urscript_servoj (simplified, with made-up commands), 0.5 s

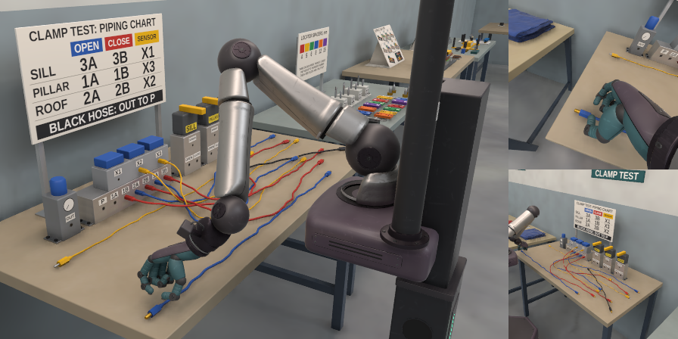R joints -10 61 48 122 42 -56 -14, 378 357 29, 1 42 -91, 100 -2 0, 12, tips 17 28 106, 17 66 108, 6 44 74, -10 41 66, -21 39 59. Torso joints 742. Base. Camera -227 1044 671, 45 -81 -37, -87 -49 2
servoj([-0.1700, 1.0711, 0.8318, 2.1271, 0.7314, -0.9806, -0.2503])
rq_move(223)
set_thumb([0.017, 0.028, 0.106])
set_index([0.017, 0.066, 0.108])
set_middle([0.006, 0.044, 0.074])
set_ring([-0.010, 0.041, 0.066])
set_little([-0.021, 0.039, 0.059])
set_torso([0.742])
set_base([0.000, 0.000, 0.0000])

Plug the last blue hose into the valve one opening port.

servoj([-0.2174, 1.1727, 0.7831, 2.0701, 0.6592, -1.0138, -0.2140])
set_thumb([0.017, 0.029, 0.107])
set_base([0.000, 0.000, 0.0001])
